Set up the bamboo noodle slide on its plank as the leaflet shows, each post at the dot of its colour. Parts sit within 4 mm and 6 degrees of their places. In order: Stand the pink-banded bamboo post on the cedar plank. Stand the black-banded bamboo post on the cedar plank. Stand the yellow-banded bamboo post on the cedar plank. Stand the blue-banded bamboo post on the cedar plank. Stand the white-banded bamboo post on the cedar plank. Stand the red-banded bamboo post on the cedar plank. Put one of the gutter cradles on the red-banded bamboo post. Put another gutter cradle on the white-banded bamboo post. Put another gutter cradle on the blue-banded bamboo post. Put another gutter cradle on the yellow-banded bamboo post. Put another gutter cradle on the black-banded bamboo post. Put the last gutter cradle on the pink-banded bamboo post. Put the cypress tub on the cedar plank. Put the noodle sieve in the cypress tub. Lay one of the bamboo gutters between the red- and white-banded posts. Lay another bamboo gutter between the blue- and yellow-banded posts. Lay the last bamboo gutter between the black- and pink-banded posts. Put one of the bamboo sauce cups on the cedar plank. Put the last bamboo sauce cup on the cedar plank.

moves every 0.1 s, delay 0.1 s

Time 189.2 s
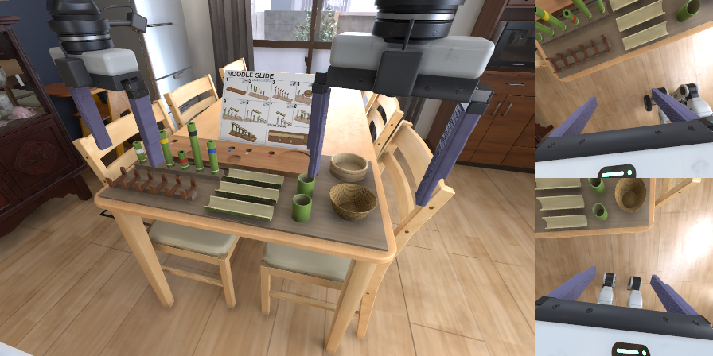C535 R532550313500600500590500457128e576495254 L435556346500600500590500457128e388501288 E526536

hold
R500498500 L500498500
R500492500e500492500 L500492500e500492500
R500484500e500483500 L500484500e500484500
R500478500e500479500 L500478500e500479500
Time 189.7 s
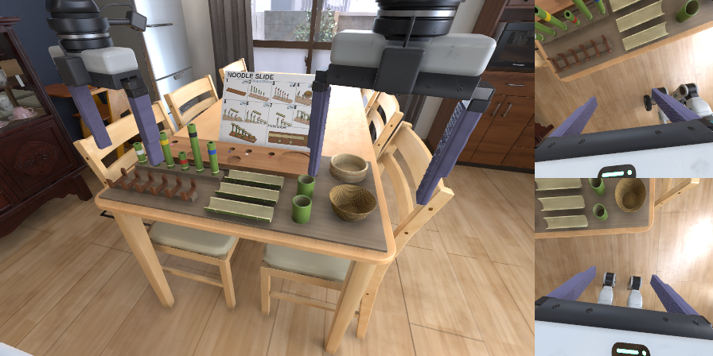C535 R532549313500600500590500457128e576495254 L435556346500600500590500457128e388501288 E526536

R500475500e498478500 L500474500e501477500
R500475500e498478500 L500475500e501477500
R500479500e500479500 L500479500e500479500
R500480500e500480500 L500480500e500479500
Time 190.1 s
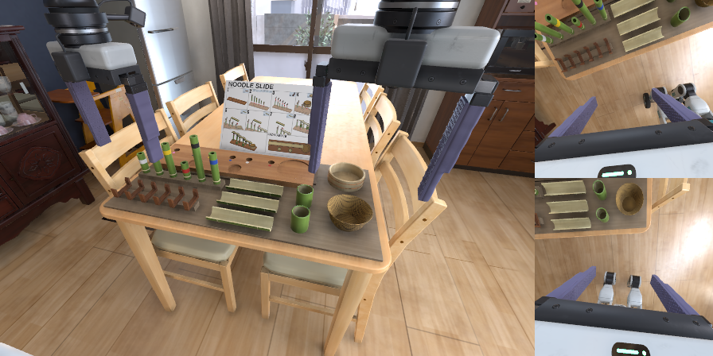C535 R532548313500600500590500457128e576495254 L435555346500600500590500457128e389501288 E526536

R500481500e501480500 L500481500e500480500
R500479500e500480500 L500480500e500480500
R500480500e500480500 L500480500e500480500
R500481500e500480500 L500481500e500480500
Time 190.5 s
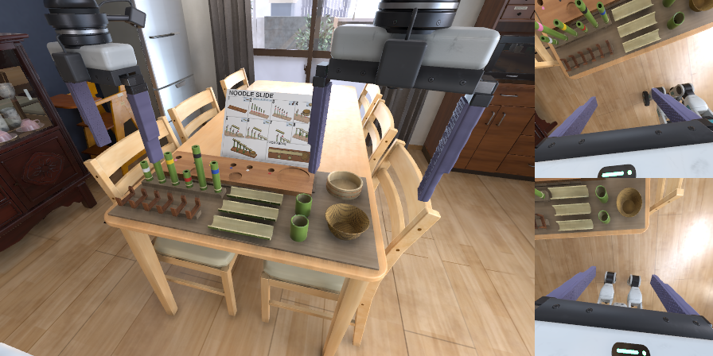C535 R532548313500600500590500457128e576495254 L435555346500600500590500457128e389501288 E526536

R500485500e502481500 L500485500e499482500
R500492500e502487501 L500492500e498488500
hold
L500500500
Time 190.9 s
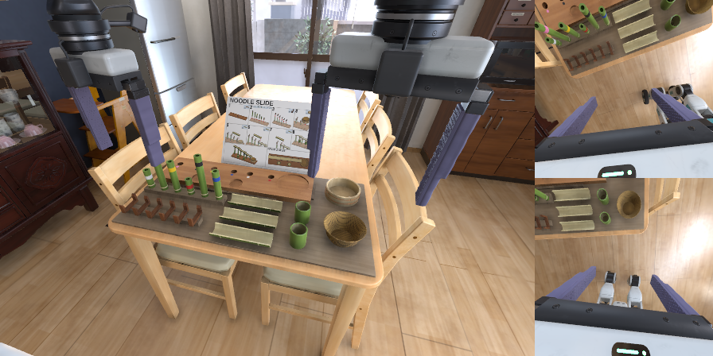C535 R532550313500600500590500457128e576495254 L435557346500600500590500457128e388501288 E526536

hold
hold
hold
B500500504
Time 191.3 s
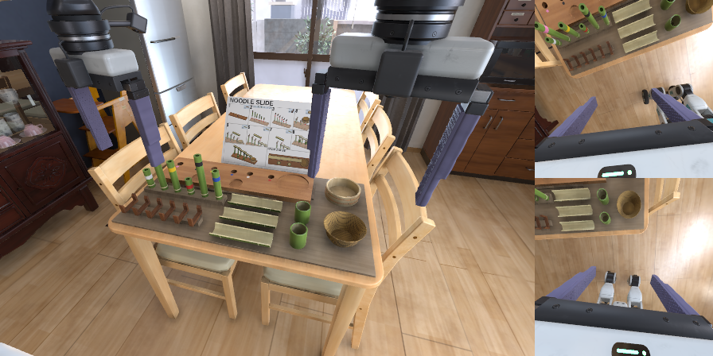C535 R532550313500600500590500457128e576495254 L435557346500600500590500457128e388501288 E526536

B502500513
B504500525
B506500538
R499500501 L499500500 B507500549
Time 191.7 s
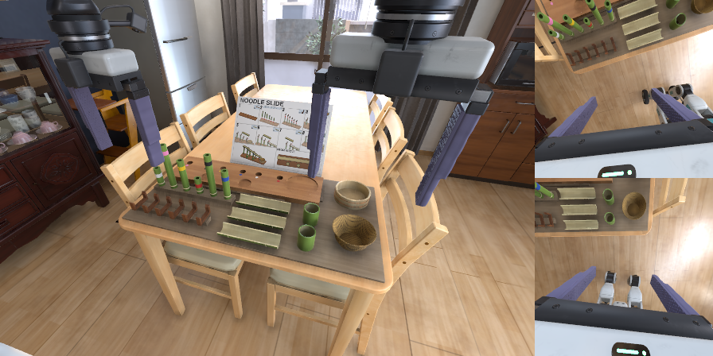C535 R532550313500600500590500457128e576495254 L435556346500600500590500457128e388501288 E526536

L498500500 B508501558
R499500500 B509501565
R499500500 L499500500 B510501571
B510500574
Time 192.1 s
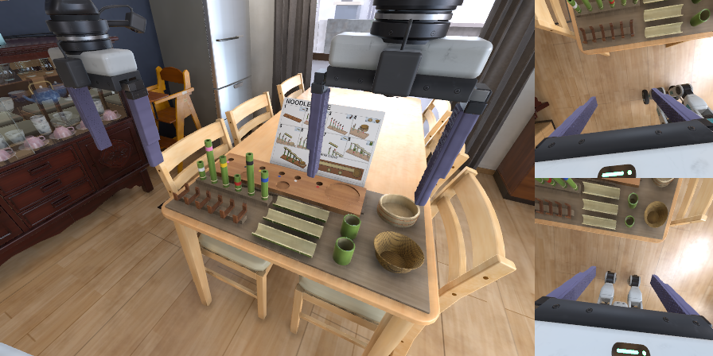C535 R531550313500600500590500457128e576495254 L434557346500600500590500457128e388502288 E526536

B510500574
B510501573
B510501570
B509501564
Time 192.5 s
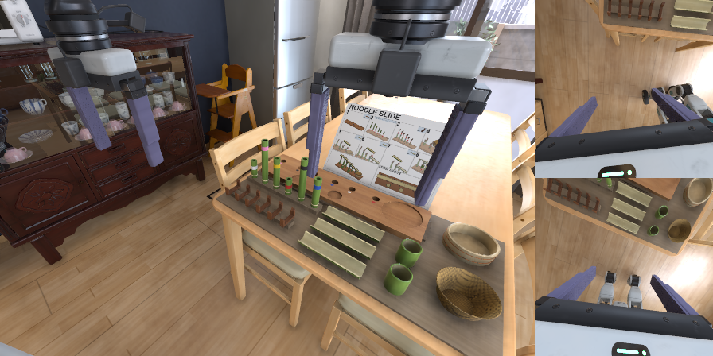C535 R531550313500600500590500457128e576495254 L434557346500600500590500457128e388502288 E526536

B508500555
B506500546
B505500535
L501500500 B503500523
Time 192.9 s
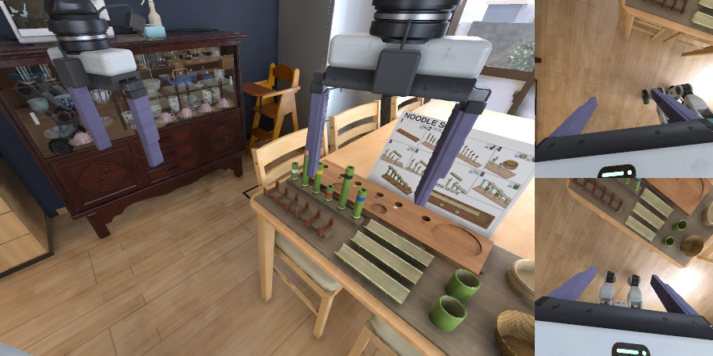C535 R531550313500600500590500457128e576495254 L434556346500600500590500457128e388502288 E526536

R501500500 B502500510
R502500499 L502500500 B505500502
B515500499
B528500500
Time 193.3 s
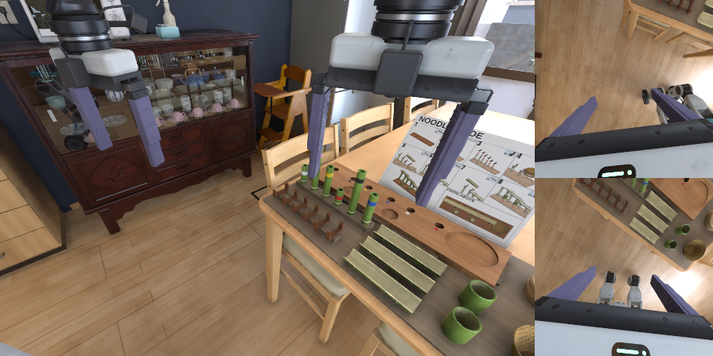C535 R532550313500600500590500457128e577495255 L435556346500600500590500457128e389501289 E526536

B540500501
B550500501
B557500501
B561500501
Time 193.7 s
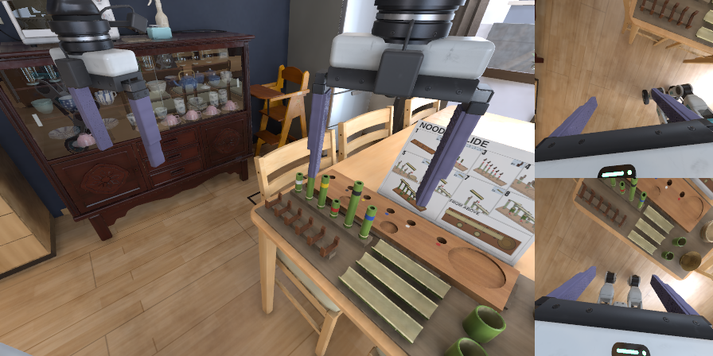C535 R532550313500600500590500457128e576495254 L435557346500600500590500457128e388501288 E526536

L500500501 B562500501
B561500501
B558500501
B552500500
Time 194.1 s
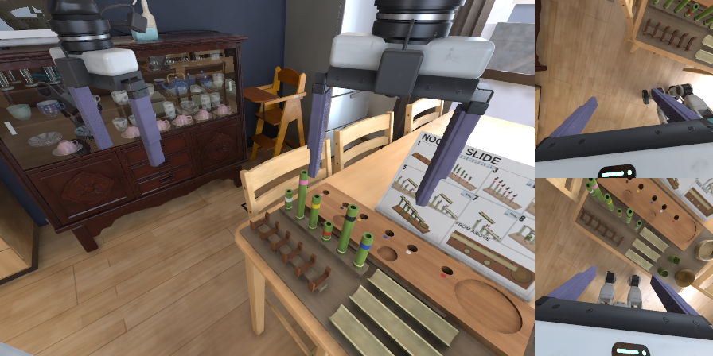C535 R532550313500600500590500457128e576495254 L435557346500600500590500457128e388501288 E526536

B543500500
B532500500
B519500501
B508500500
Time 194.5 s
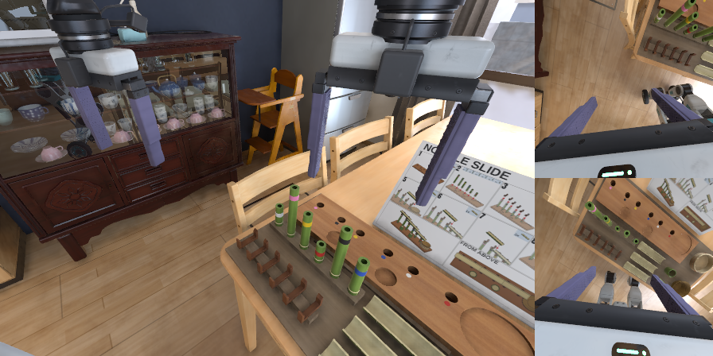C535 R532550313500600500590500457128e576495254 L435557346500600500590500457128e388501288 E526536

B502500492
B503500478
B507500462
L502501501 B511500449
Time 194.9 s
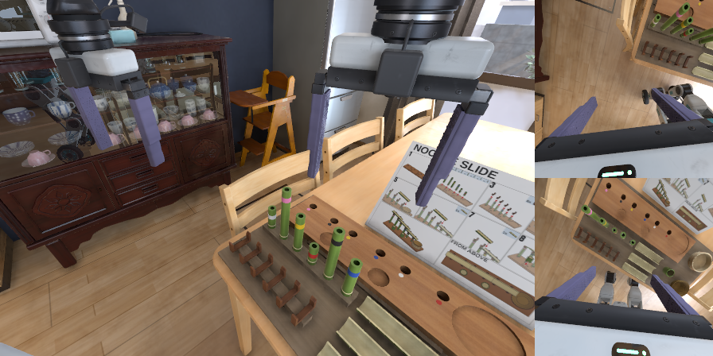C535 R532550313500600500590500457128e577495254 L435556346500600500590500457128e389501289 E526536

R502500501 L502500501 B514500439
B515499433
R501500500 L501500500 B515499431
R501500499 L501500500 B514499433
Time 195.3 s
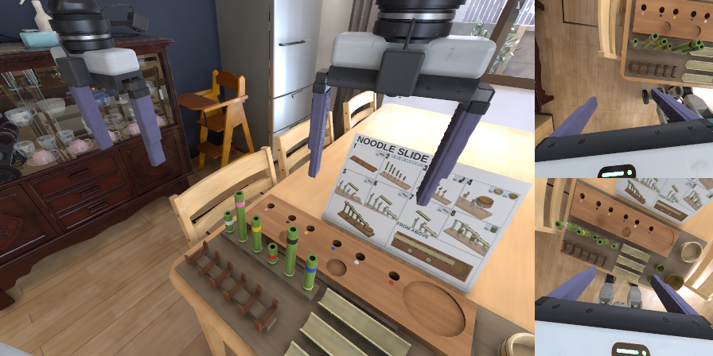C535 R532550313500600500590500457128e576495254 L435556346500600500590500457128e389501288 E526536

R500500499 B513499438
B511499447
B509500459
R499500500 L499500499 B506500473
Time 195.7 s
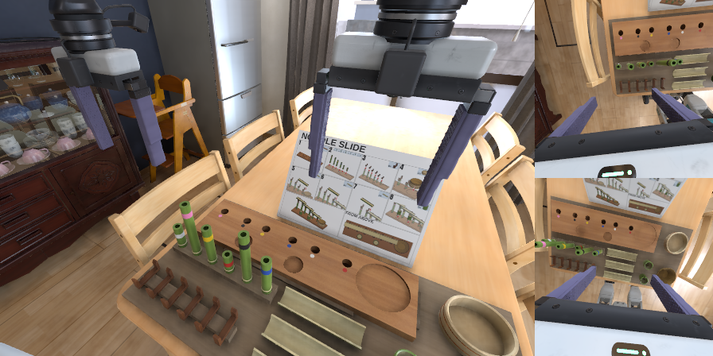C535 R532550313500600500590500457128e576495254 L435556346500600500590500457128e389501288 E526536

B502500488
R498500500 L498500499
L498500499
hold
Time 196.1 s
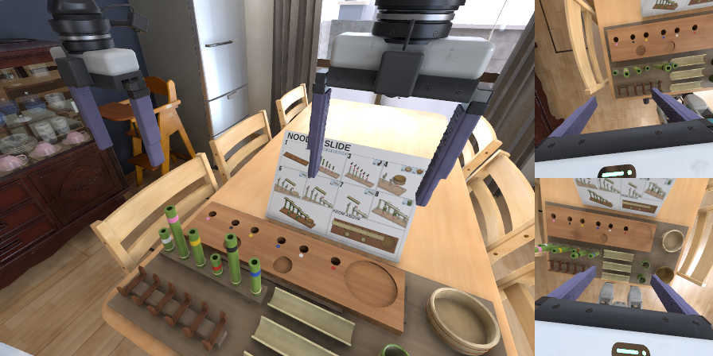C535 R532550313500600500590500457128e576496254 L435557346500600500590500457128e389501288 E526536

hold
hold
hold
E499501
E489515
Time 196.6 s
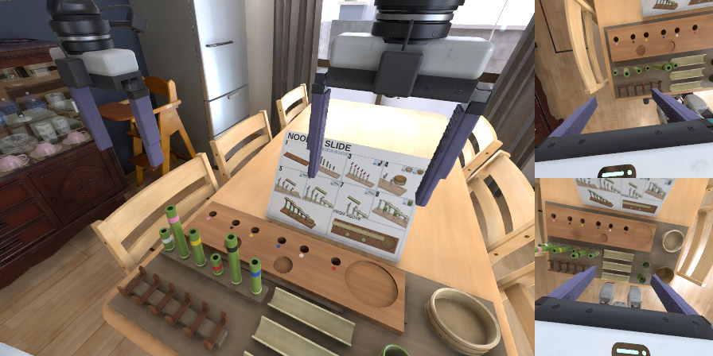C535 R532550313500600500590500457128e576495254 L435557346500600500590500457128e388501288 E526536

E472539
E458560
E456563
E469544
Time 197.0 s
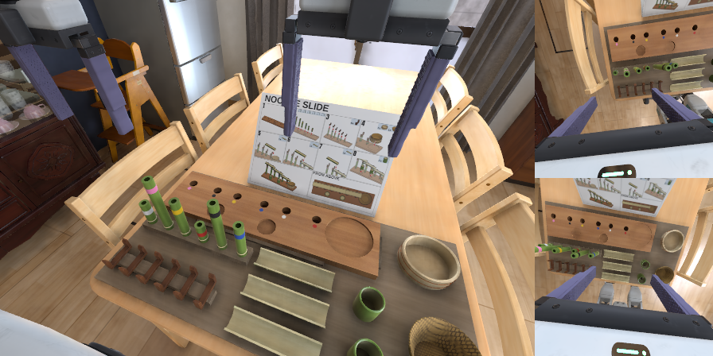C547 R519545319500600500595500470128e572491267 L418552338500600500595500470128e381497274 E517547

hold
hold
hold
hold
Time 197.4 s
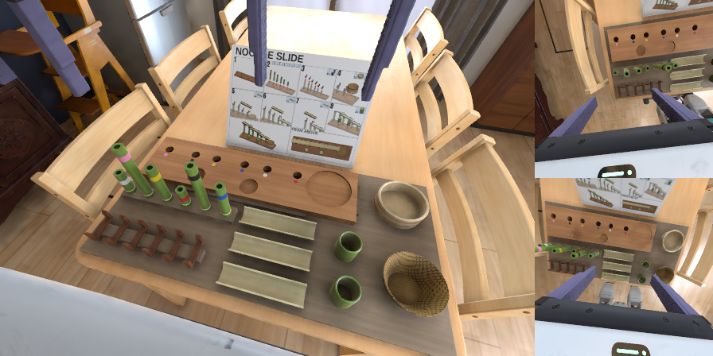C551 R514544321500600500597500476128e569489272 L412550334500600500597500476128e378495268 E514552

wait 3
L499500500
L498500499
L496500499
L493501499e497501495
L490501498501500499500e496501492
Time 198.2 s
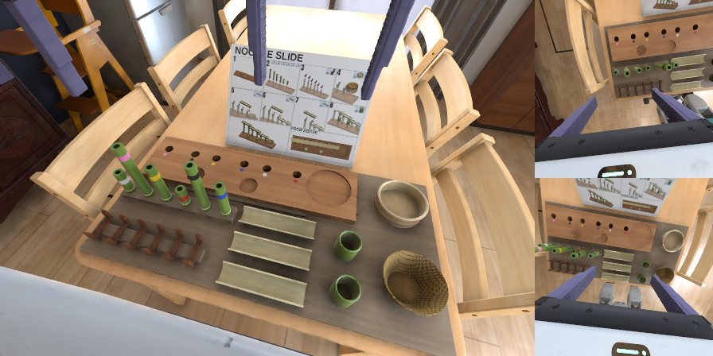C551 R514544321500600500597500476128e569489272 L411550334500600500597500475128e377496267 E514552

L489501497e494503491
L488501496501500499500e494505491
L486502496501500498500e493506490
L485503495e493506489
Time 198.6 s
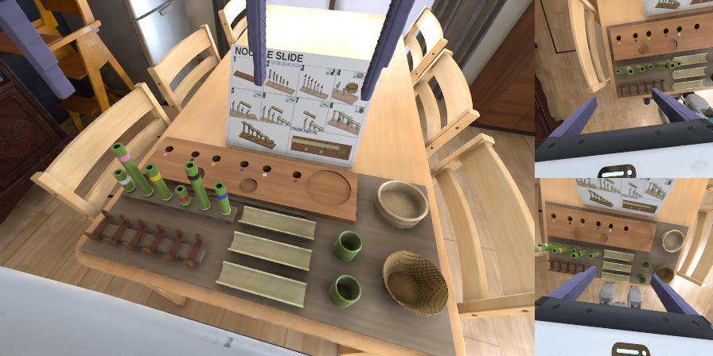C551 R514544321500600500597500475128e569489272 L406551332502600502597498476128e374498263 E514552

L484505494500501498500e493506489
L484506494501502498500e492509488
L484507494501502497500e491511488
L485509493500502497500e491512489
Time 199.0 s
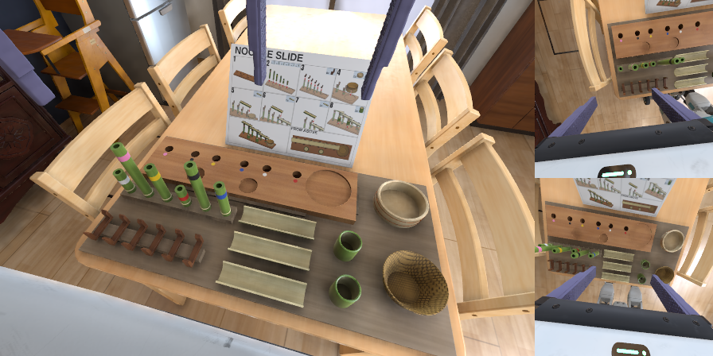C551 R514543321500600500597500475128e569489272 L399553330506600503596495474128e371502257 E514552

L486511493500503497500e492513489
L488513493501504496500e492515489
L491515494501505496500e492516491
L494516495500506496500e493517493
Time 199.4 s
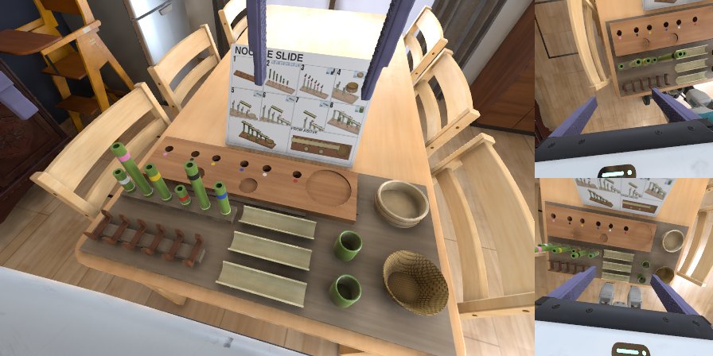C551 R514544321500600500597500475128e569489272 L393558327513599504594489468128e367509253 E514552

L496517495500507495500e494518496
L499518496501508495500e494520497
L503519498501509495500e495520500
L507519499501510495500e496521503
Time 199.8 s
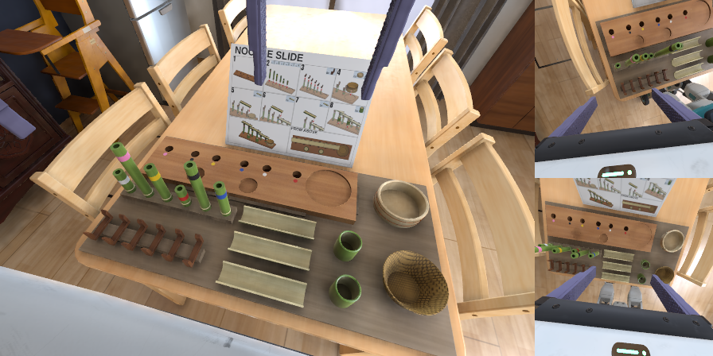C551 R514543321500600500597500476128e569489272 L392566325521598503589482457128e364517251 E514552

L509518501501511496500e497521505
L512517502502513496500e498520507
L515516503502514496500e499519509
L517515505502515496500e500517512
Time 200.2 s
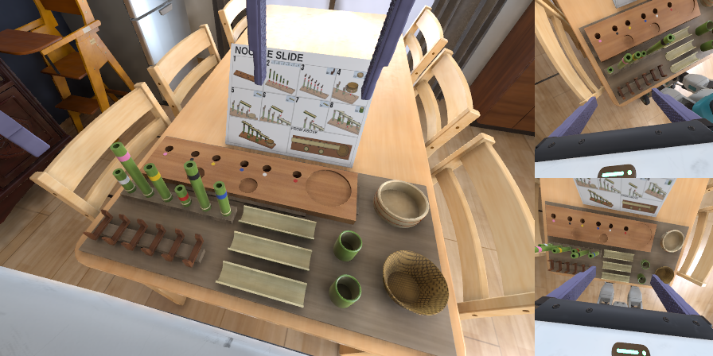C551 R514543321500600500597500476128e569489272 L397574326528596501578477441128e363526254 E514552

L520514506503516497500e501515514
L522511508503518497500e502512516
L523509508503519498500e504509519
L522507508504518499500
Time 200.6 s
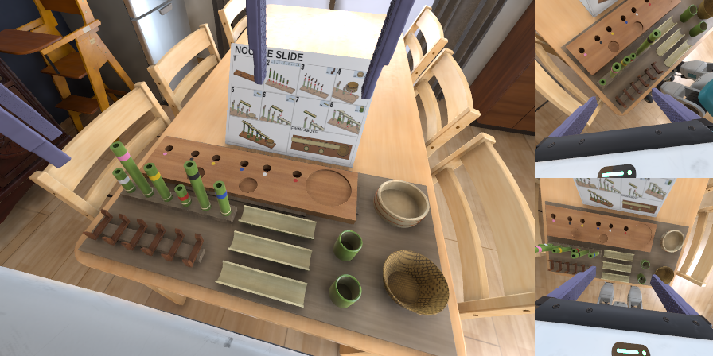C551 R514543321500600500597500476128e569489272 L406579329533594496559477422128e365532261 E514552

L521505508504518500500e506505518
Re501498500 L520503508504518501500e507501519
Re500499499 L518501509505518502500e507496518
Re499500498 L517498509506519503500e507493518
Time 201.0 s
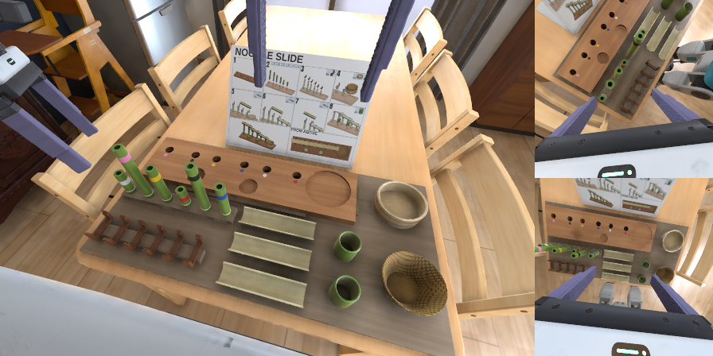C551 R514544321500600500597500475128e569489272 L414582332531595493536482409128e367533269 E514552

L515496509505519504500e509491518
L511495508505517504500e508490514
L507496507504515505500e507488511
L505494507504514505500e506487509
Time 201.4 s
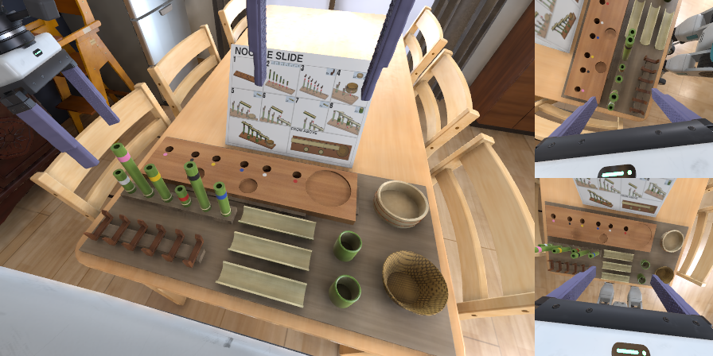C551 R514544321500600500597500475128e569489272 L420580336523597493510490401128e371528276 E514552

L503493506504512505500e506486508
L501493506504511506500e505487506
L499492505503510506500e505486505
L497492505503509505500e505486504
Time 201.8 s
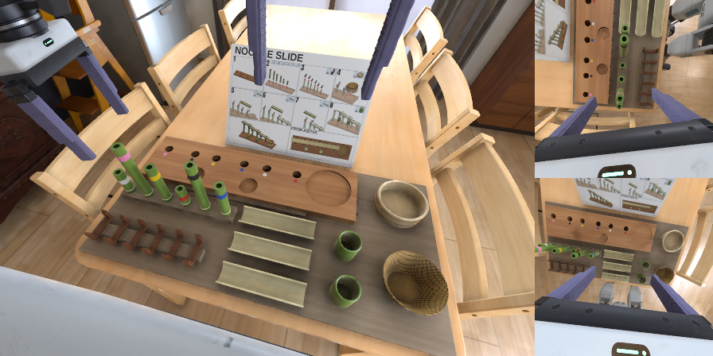C551 R514544321500600500597500476128e569489272 L421577338514599495492496400128e373522279 E514552

L497492505503508505500e504489503
L496493504502507505500e504490503
L496493503502506505500e503490501
L496494503502505504500e503490500
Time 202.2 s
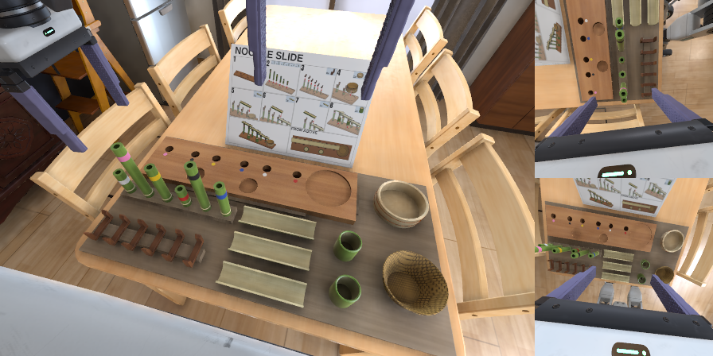C551 R514544321500600500597500476128e569489272 L420574340506600498480499402128e375517280 E514552

L496495502501504503500e502491499
L496496502501503503500e502493500
L497497501501502502500e501496500
L499498501e501497500
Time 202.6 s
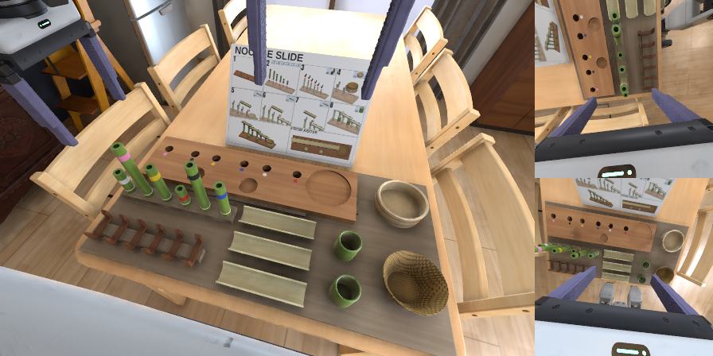C551 R514543321500600500597500476128e569489272 L418571341501600500475500403128e376514280 E514552

L499499500500501501500
hold
L500500500500500500500
hold
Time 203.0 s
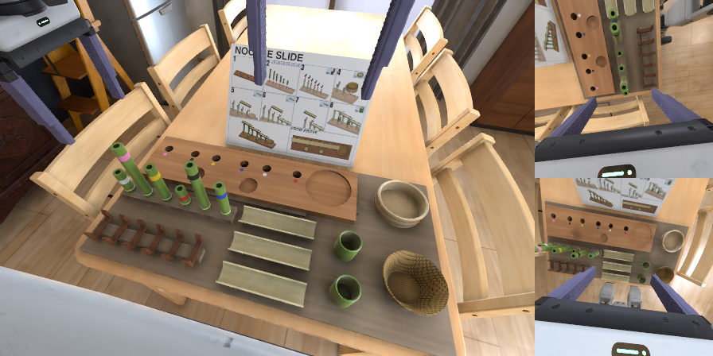C551 R514543321500600500597500475128e569489272 L418571341500600500474500404128e376513280 E514552

hold
R513502495 L500509500500500500460
R527504490 L500518500500500500460
R539505487 L501524500500500500460
R544505485 L501526500500499500460e496514500
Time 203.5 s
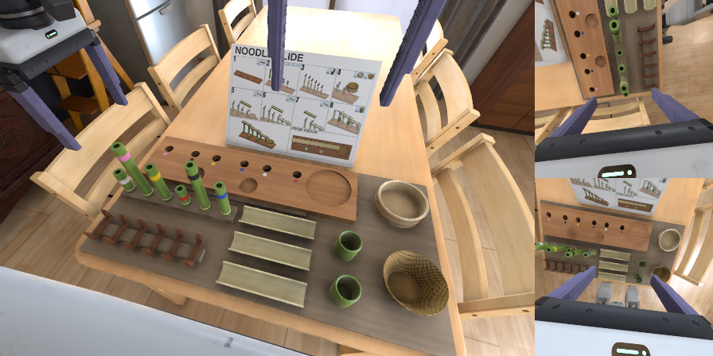C551 R524545318500600500597500476128e580489269 L418578341500600500474500404104e375516280 E514552

R547506484 L500523500500499500460e497512500
R547506483 L499517499500500500462
R547506483 L500509500
R547506483e536507475
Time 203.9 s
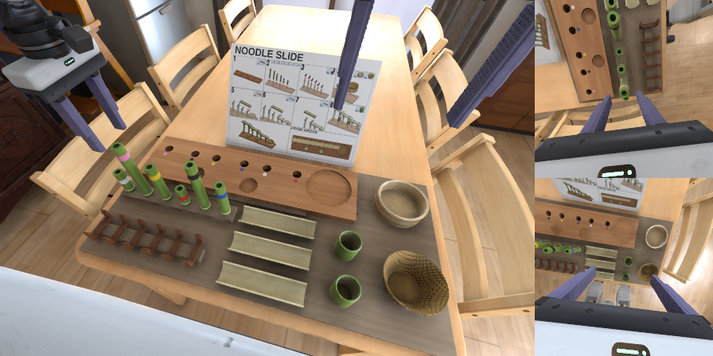C551 R545547310499600501597501476128e599492259 L418585341500600500474500403050e374519280 E514552

R546506483
R546506483
R547506484
R547506484e527513471
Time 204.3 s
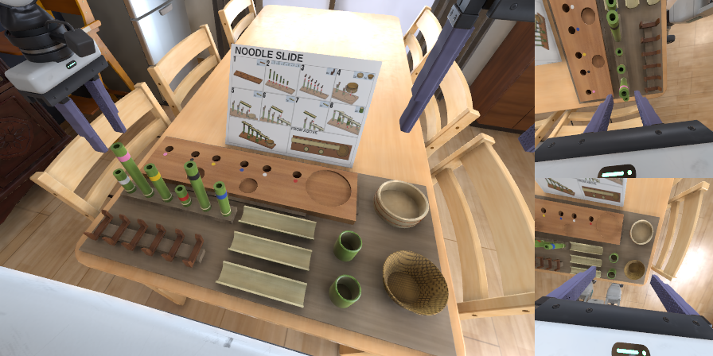C551 R565550303499600501597501476128e614498247 L418586341500600500474500403050e374519280 E514552

R547506483e524513470
R545506483e521515471
R539505486e516514476
R529504490e511510482
